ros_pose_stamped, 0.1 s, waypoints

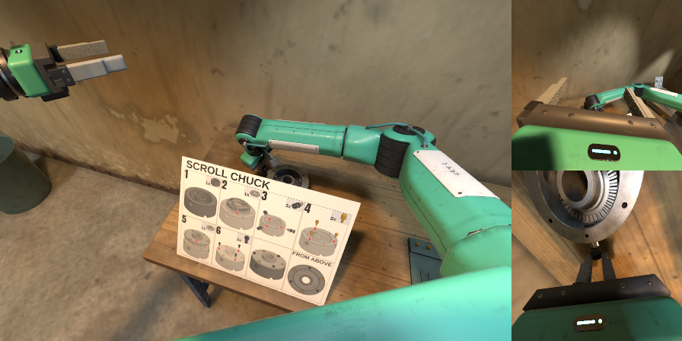R 675 -145 50, 17 -23 -96, -57 77 -28, 19. L 577 151 508, 43 -90 -7, -89 -44 14, 110. Base. Camera 132 -14 690, 63 -13 -77, -19 -98 0
right_pose: {position: {x: 0.6751, y: -0.1452, z: 0.0500}, orientation: {x: -0.313, y: 0.939, z: -0.136, w: 0.046}}
right_gripper: {position: 0.0185}
left_pose: {position: {x: 0.5767, y: 0.1507, z: 0.5080}, orientation: {x: 0.645, y: -0.345, z: 0.551, w: 0.401}}
left_gripper: {position: 0.1100}
base: {forward: 0.0000, left: 0.0000, turn_left: 0.000}

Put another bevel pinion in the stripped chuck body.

right_pose: {position: {x: 0.6676, y: -0.1519, z: 0.0500}, orientation: {x: -0.317, y: 0.937, z: -0.136, w: 0.047}}
right_gripper: {position: 0.0000}
left_pose: {position: {x: 0.5768, y: 0.1507, z: 0.5079}, orientation: {x: 0.645, y: -0.345, z: 0.551, w: 0.401}}
base: {forward: -0.0001, left: -0.0003, turn_left: 0.000}
